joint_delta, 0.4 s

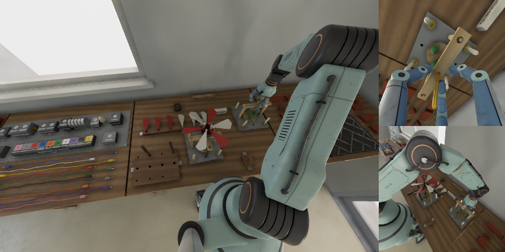R joints 31 42 84 3 50 -33, 496 -295 155, 0 1 -100, 100 1 0, 39, tips 0 -30 147, 23 13 146, -22 13 146. Torso joints 318. Base. Camera 35 200 754, 51 -7 -86, -15 -99 0

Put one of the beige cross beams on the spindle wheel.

R505473518502506500504t500501500i502501501m496501500 B500500500
